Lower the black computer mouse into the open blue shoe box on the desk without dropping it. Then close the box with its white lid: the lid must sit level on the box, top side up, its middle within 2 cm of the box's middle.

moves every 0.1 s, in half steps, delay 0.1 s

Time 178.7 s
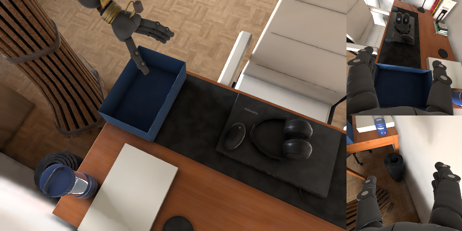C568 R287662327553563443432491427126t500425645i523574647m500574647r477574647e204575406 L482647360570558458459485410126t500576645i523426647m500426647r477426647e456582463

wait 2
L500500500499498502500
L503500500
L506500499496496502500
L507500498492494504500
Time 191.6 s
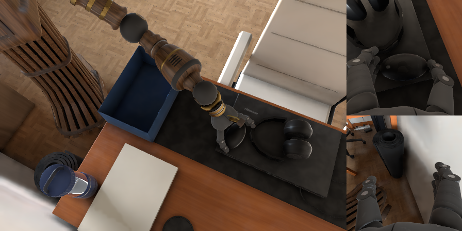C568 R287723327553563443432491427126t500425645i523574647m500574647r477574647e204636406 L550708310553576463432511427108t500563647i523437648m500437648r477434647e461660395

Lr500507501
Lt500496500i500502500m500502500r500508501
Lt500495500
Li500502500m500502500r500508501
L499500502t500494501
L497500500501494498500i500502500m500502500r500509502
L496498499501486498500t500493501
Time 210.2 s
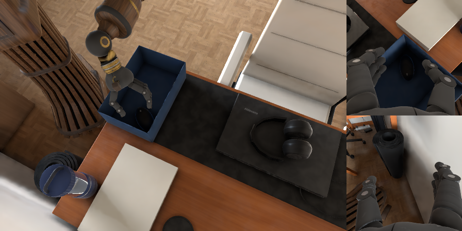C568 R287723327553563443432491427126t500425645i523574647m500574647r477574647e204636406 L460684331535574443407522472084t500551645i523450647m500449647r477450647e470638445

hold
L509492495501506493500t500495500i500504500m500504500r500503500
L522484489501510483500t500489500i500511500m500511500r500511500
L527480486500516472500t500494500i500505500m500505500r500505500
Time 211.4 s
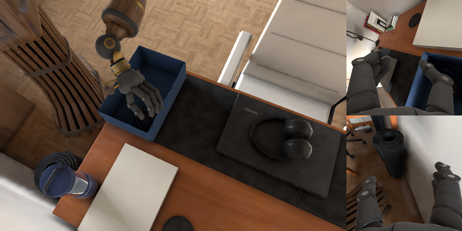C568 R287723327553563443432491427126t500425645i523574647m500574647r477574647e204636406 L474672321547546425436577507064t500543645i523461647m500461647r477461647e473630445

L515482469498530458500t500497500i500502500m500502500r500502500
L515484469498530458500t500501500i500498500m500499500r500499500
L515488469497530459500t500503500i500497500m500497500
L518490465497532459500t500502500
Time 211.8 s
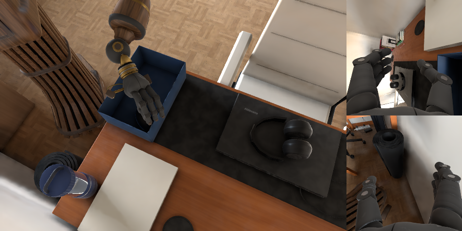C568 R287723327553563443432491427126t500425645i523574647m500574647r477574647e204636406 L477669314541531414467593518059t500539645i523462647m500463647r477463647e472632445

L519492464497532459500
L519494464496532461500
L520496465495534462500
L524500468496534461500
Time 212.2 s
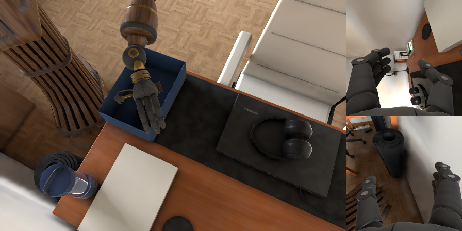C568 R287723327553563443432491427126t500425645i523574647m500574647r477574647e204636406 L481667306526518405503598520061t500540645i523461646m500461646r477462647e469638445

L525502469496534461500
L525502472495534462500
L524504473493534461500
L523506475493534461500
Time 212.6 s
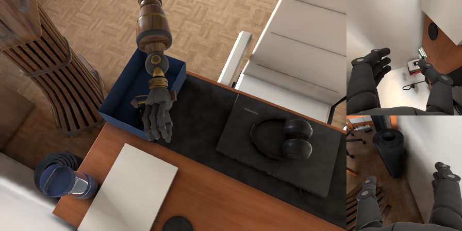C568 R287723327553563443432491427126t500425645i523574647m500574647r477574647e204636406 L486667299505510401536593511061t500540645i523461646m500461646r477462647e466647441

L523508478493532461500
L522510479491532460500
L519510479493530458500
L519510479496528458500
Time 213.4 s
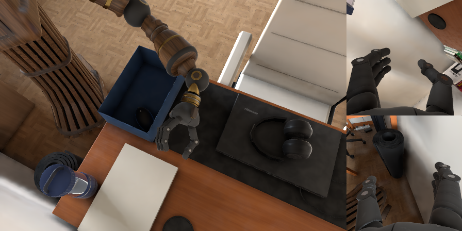C568 R287723327553563443432491427126t500425645i523574647m500574647r477574647e204636406 L495673289464514408584547474061t500540645i523461646m500461646r477462647e463660409

L509512479501526454500
L505512481502526456500
L501510483504526457500
L499510486504528457500
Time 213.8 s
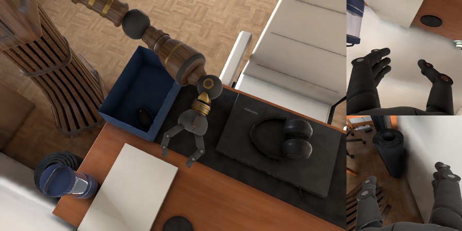C568 R287723327553563443432491427126t500425645i523574647m500574647r477574647e204636406 L496676285454528416589521459061t500540645i523461646m500461646r477462647e463657397

L496510489504528457500
L493510492505528458500
L494508495507528457500
L491508498505530455500
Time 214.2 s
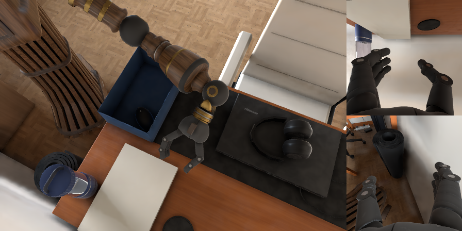C568 R287723327553563443432491427126t500425645i523574647m500574647r477574647e204636406 L495678283449546428580495440061t500540645i523461646m500461646r477462647e463652386

L489510501504530457500
L487512503503528458500
L487514503501528457500
L485516506501530457500
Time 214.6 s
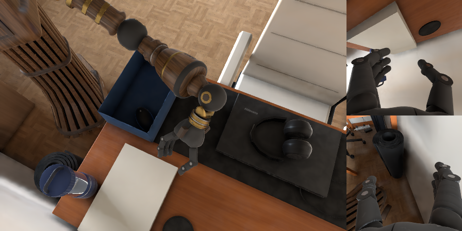C568 R287723327553563443432491427126t500425645i523574647m500574647r477574647e204636406 L493681283453565440559473424061t500540645i523461646m500461646r477462647e462651381

L484516507500530456500
L481518508500528456500
L477520507498528458500
L474522507496528458500
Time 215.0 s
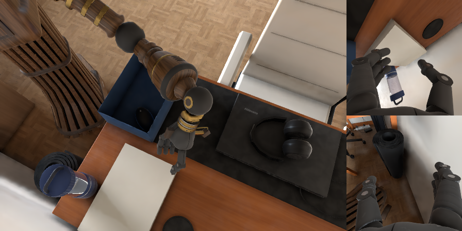C568 R287723327553563443432491427126t500425645i523574647m500574647r477574647e204636406 L489686285465579450528458414061t500540645i523461646m500461646r477462647e460655381

L471524510496528458500
L466530511494528459500
L463536511492528462500
L466544511493522471500
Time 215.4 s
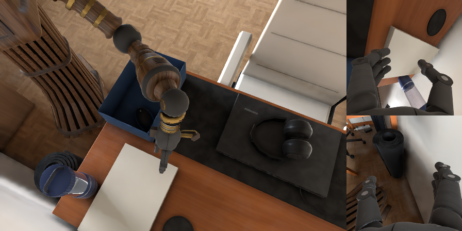C568 R287723327553563443432491427126t500425645i523574647m500574647r477574647e203636406 L483692287481586452494451413061t500540645i523461646m500461646r477462647e455663387

L475546508495516481500
L486538504498508490500
L495524503500502497500
L499512502
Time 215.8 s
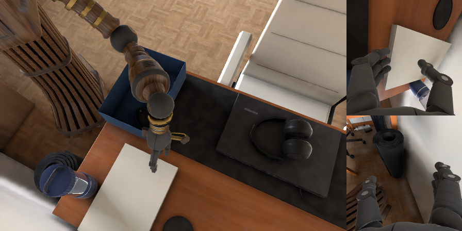C568 R287723327553563443432491427126t500425645i523574647m500574647r477574647e203636406 L478701289488587451479450416061t500540645i523461646m500461646r477462647e450670392

hold
hold
hold
hold
L499516502
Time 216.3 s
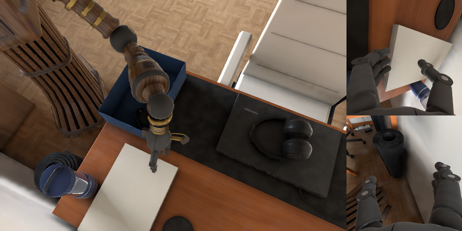C568 R287723327553563443432491427126t500425645i523574647m500574647r477574647e204636406 L478702289488587452479450416061t500540645i523461646m500461646r477462647e449670393

L499534502
L498544499500502500500
L498542496
L492528488
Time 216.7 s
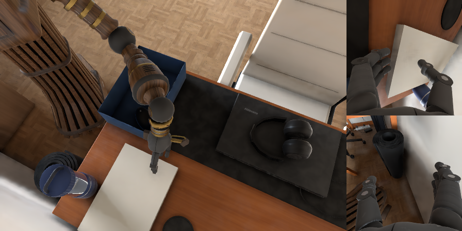C568 R287723327553563443432491427126t500425645i523574647m500574647r477574647e204636406 L478711288487587452478450416061t500540645i523461646m500461646r477462647e447672392

L488512480
L489502478
L493498484
L494500488
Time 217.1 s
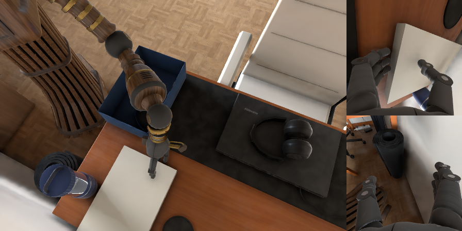C568 R287723327553563443432491427126t500425645i523574647m500574647r477574647e204636406 L476712284487587452478450416061t500540645i523461646m500461646r477461647e444673388

L495500491
L495498493
hold
hold
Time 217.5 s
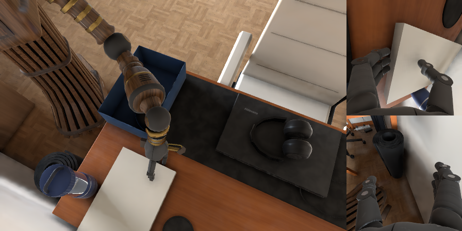C568 R287723327553563443432491427126t500425645i523574647m500574647r477574647e204636406 L475712283487587452478450416061t500540645i523461646m500461646r477459647e444673387

hold
L503494500495498509500r500503500
L506490502493498518500
L509488502492496522500r500504500
L509488502492496522500r500504500
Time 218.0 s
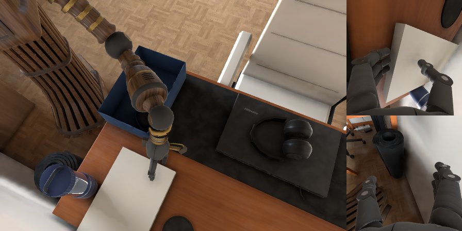C568 R287723327553563443432491427126t500425645i523574647m500574647r477574647e204636406 L476711283482585450482447417061t500540645i523461646m500461646r477459647e445672387

L507488503492496522500r500505500
L506490502492494522500
L507490503494492521500r500506500
L507490503494492521500
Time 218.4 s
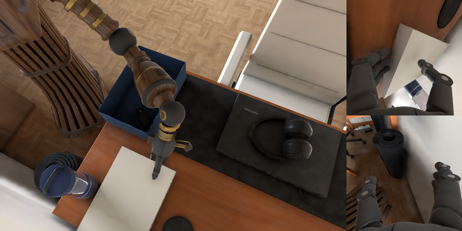C568 R287723327553563443432491427126t500425645i523574647m500574647r477574647e204636406 L477709284470577444495440420062t500540645i523461646m500461646r477459647e450669389

L506492502492492522500r500507500
L506492502492490522500
L506492502494488521500
L506492502492490519500r500508499
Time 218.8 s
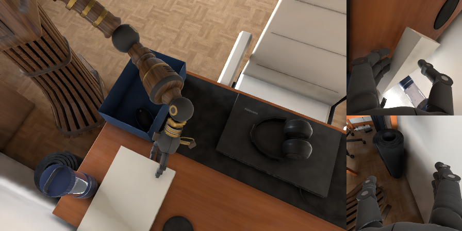C568 R287723327553563443432491427126t500425645i523574647m500574647r477574647e204636406 L479707285462569438510437423062t500540645i523461646m500461646r477459647e452667391

L500494500489500514500
L497494497485510509500
L495494496482516506500r500508499
L495496496482516506500
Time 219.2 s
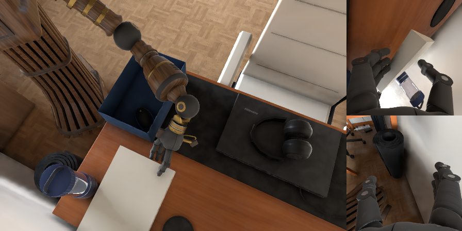C568 R287723327553563443432491427126t500425645i523574647m500574647r477574647e204636406 L479705285455559434517432428062t500540645i523461646m500461646r477460646e454666392

L497496495484516507500r500507500
L497496495484516507500
L498494496482520501500
L500492497481522495500
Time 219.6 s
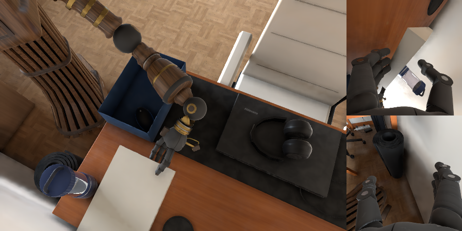C568 R287723327553563443432491427126t500425645i523574647m500574647r477574647e204636406 L479704285443548433512425435062t500540645i523461646m500461646r477461646e455663387

L499490502482524493500
L497492503482524493500r500505500
L498492506484524495500r500500501
L497492507484524495500r500496500
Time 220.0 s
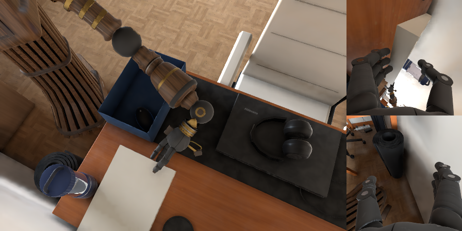C568 R287723327553563443432491427126t500425645i523574647m500574647r477574647e204636406 L479702286432541439496415447062t500540645i523461646m500460646r477467646e457655376

L493492505484516487500r500495500
L491494505487506482500r500496500
L491496508485502480500
L491494508483502476500
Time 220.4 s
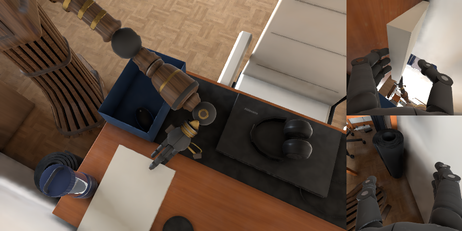C568 R287723327553563443432491427126t500425645i523574647m500574647r477574647e204636406 L477700287430542442484411456062t500540645i523461646m500461646r477462647e457656377

L491494508483500473500
L492496504489488481500
L494496501496476492500
L497494500500472497500
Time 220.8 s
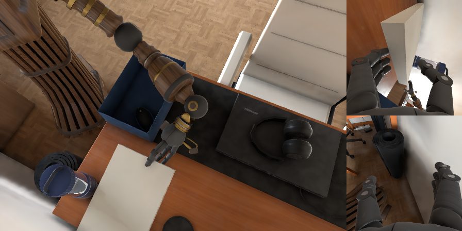C568 R287723327553563443432491427126t500425645i523574647m500574647r477574647e203636406 L476700288442547434470412464062t500540645i523461646m500461646r477462647e455666394

L496494499500472497500
L497496497500474497500
L498496499500476497500
L498496499500484497500
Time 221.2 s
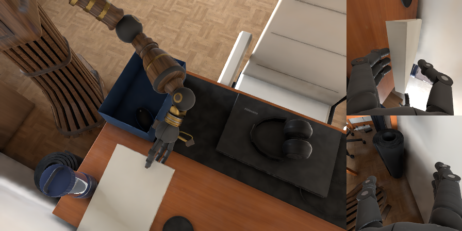C568 R287723327553563443432491427126t500425645i523574647m500574647r477574647e203636406 L475699287458548423475412458062t500540645i523461646m500461646r477462647e454669405

hold
hold
hold
Lt500495500i500505500m500505500r500505500
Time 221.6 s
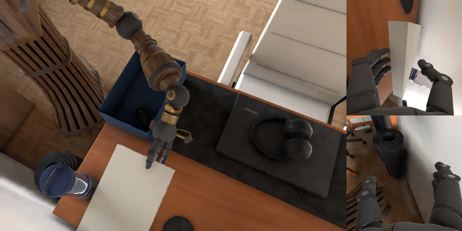C568 R287723327553563443432491427126t500425645i523574647m500574647r477574647e204636406 L475698287462549421477413457062t500540645i523461646m500461646r477461647e454669407

L498502499
L499504502t500495500i500505500m500505500r500505500
L500504503t500495500i500505500m500505500r500505500
L502506504t500495500i500505500m500505500r500505500
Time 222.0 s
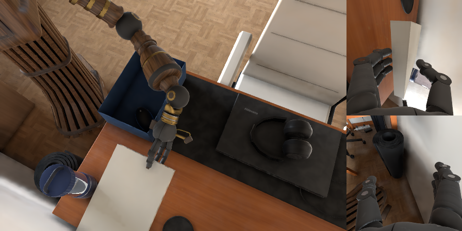C568 R287723327553563443432491427126t500425645i523574647m500574647r477574647e204636406 L475699287462548421477413457052t500536645i523466646m500466646r477466647e454669407

L502506504t500495500i500505500m500505500r500505500
L502504501t500495500i500505500m500505500r500506500
L502504501t500495500i500505500m500505500r500506500
L500504503t500495500i500505500m500505500r500506500
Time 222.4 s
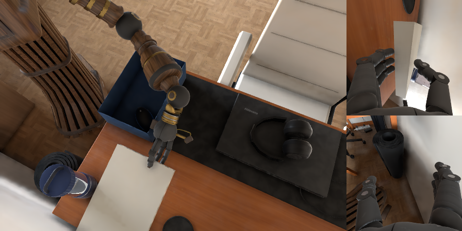C568 R287723327553563443432491427126t500425645i523574647m500574647r477574647e204636406 L476700288462548421477413457041t500530645i523471647m500472647r477473647e454670407

L502504504t500495500i500505500m500505500r500506500
Lt500495500i500505500m500505500r500506500
L502502501t500498500i500505500m500505500r500501500
Li500501500m500501500r500502499
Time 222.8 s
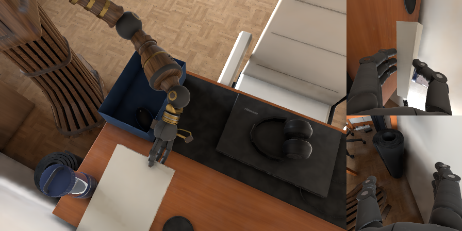C568 R287723327553563443432491427126t500425645i523574647m500574647r477574647e204636406 L476701288462549421477413457034t500528645i523476647m500476647r477477647e454670407

Lt500490497i500504499m500504499r500506498
Lt500481493i500508497m500508497r500511496
Lt500475490i500512496m500512496r500513496
Lr500513496
Lr500513496
hold
R500492500e500494500 L500492500e499494502
R500480500e500482500 L500480500e499482502
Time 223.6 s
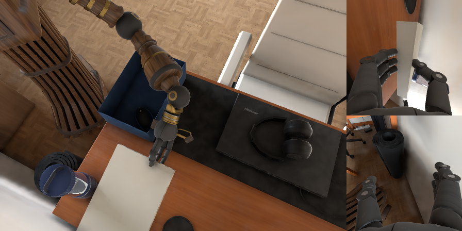C568 R287723327553563443432491427126t500425645i523574647m500574647r477574647e203635406 L476701288462549421477413457030t500525644i523477646m500477646r477478646e454669407

R499468502e502468501 L499468502e499468502
R499458502e497456497 L499458502e500460503
R499448502e489446486 L500448500e503456503
R498450499e490448484 L500450500e503458503
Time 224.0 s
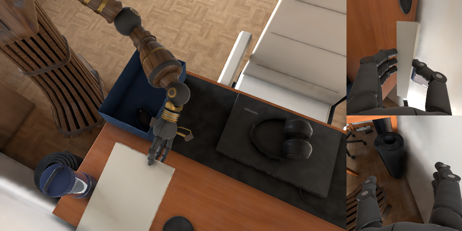C568 R287716327553563443432491427126t500425645i523574647m500574647r477574647e203629405 L476694288462549421477413457030t500525644i523477646m500477646r477478646e454663407

R498458499e497456495 L500456500e502458501
R500460500e502460501 L500460500e499460502
R500460500e502460501 L502458501e500460500
R500460500e500460500 L500458500e499460502
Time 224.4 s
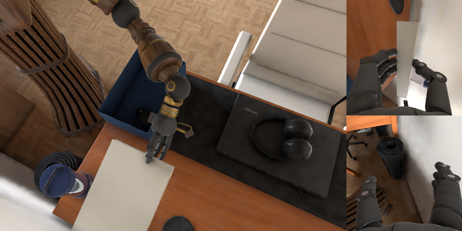C568 R287705327553563443432491427126t500425645i523574647m500574647r477574647e202616403 L476683288462549421476413457030t500525644i523477646m500477646r477478646e454652408

R500460500e500460500 L500460500e499460502
R500460500e500460503 L500462500e499460502
R499460502e502460501 L499460502e499460502
R499460502e500460503 L499460502e499460502
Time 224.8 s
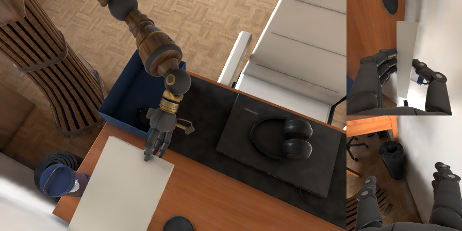C568 R287697327553563443432491427126t500425645i523574647m500574647r477574647e202609403 L476675288462549421476413457030t500525644i523477646m500477646r477478646e454645407

R500458500e500460500 L500458500e500460500
R500460500e502462501 L500458500e500460500
R500468500e508470512 L500466500e497462500
R500480500e513482518 L500480500e496470499
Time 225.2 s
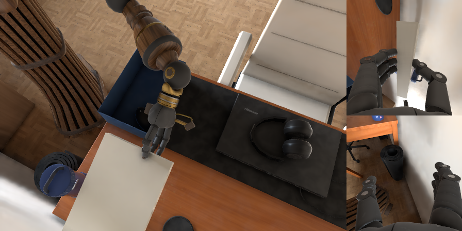C568 R287688327553563443432491427126t500425645i523574647m500574647r477574647e202600403 L476666288462549421476413457030t500525644i523477646m500477646r477478646e454636408

Re507492511
hold
hold
L500496500
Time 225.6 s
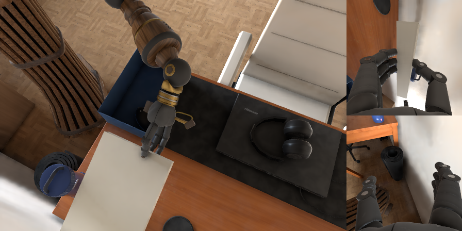C568 R287686327553563443432491427126t500425645i523574647m500574647r477574647e204598406 L476664288462549421477413457030t500525644i523477646m500477646r477478646e453632407

hold
hold
L501498506496498502500
R500498500 L502498510493496502500
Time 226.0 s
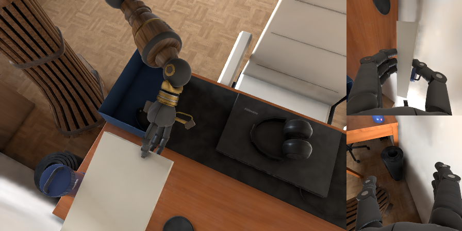C568 R287686327553563443432491427126t500425645i523574647m500574647r477574647e204598406 L476664288462549421477413457030t500525644i523477646m500477646r477478646e453632407

L506498515491496505500
L509498520488496506500
L517498529485494506500
L523500542484490507500
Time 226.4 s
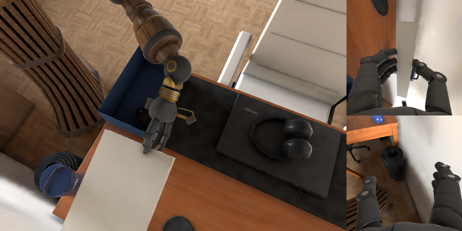C568 R287685327553563443432491427126t500425645i523574647m500574647r477574647e203598406 L477664291463543417480410462030t500525644i523477646m500477646r477478646e454632412

L535506562482486509500
L542510578484486510500
L546514589489490507500
L545516593493494505500
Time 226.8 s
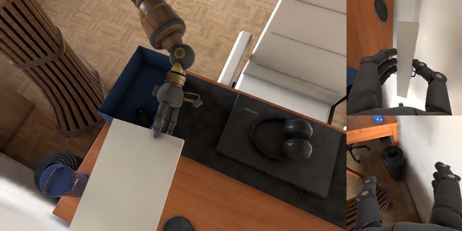C568 R287685327553563443432491427126t500425645i523574647m500574647r477574647e203598406 L485665304469531410489405472030t500525644i523477646m500477646r477478646e457627426

L540516597495500503500
L535514600496504502500
L528508602496508502500
L521506604497510500500
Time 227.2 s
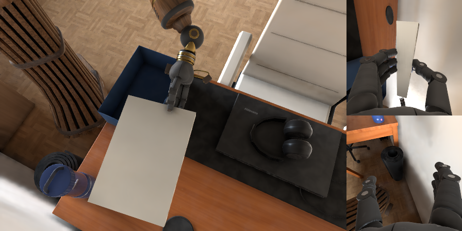C568 R287685327553563443432491427126t500425645i523574647m500574647r477574647e203598406 L494668326470527409491404474030t500525644i523477646m500477646r477478646e462617439

L515506605497510500500
L510506606499508502500
L507506606500508500500
L503508608500508500500
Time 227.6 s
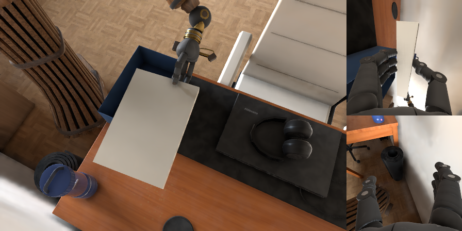C568 R287685327553563443432491427126t500425645i523574647m500574647r477574647e203598406 L497670352463527411489404476030t500525644i523477646m500477646r477478646e466603450

L497512606500506500500
L492516602503504500500
L484518593503504500500
L479522580500504500500
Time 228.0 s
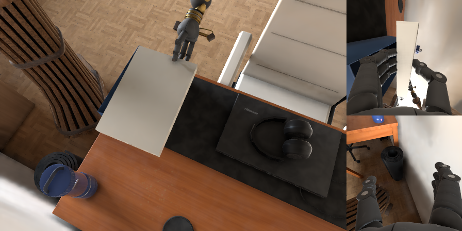C568 R287685327553563443432491427126t500425645i523574647m500574647r477574647e203598406 L496674375460529413487404474030t500525644i523477646m500477646r477478646e466595456

L475526562500504500500
L475528544500504500500
L479524526499504502500
L484516513
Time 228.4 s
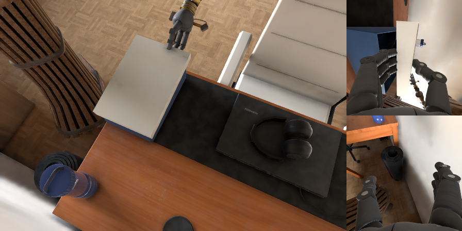C568 R287685327553563443432491427126t500425645i523574647m500574647r477574647e203598406 L491679388458529414486404475030t500525644i523477646m500477646r477478646e463599459

L491508505
hold
hold
L500500500498500499500
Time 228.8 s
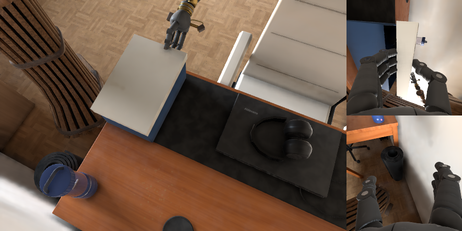C568 R287685327553563443432491427126t500425645i523574647m500574647r477574647e203598406 L490681389457528414486404475030t500525644i523477646m500477646r477478646e462600460

L501498498500502497500
L500498497501502496500
L500500497504500495500
L500502500505500497500
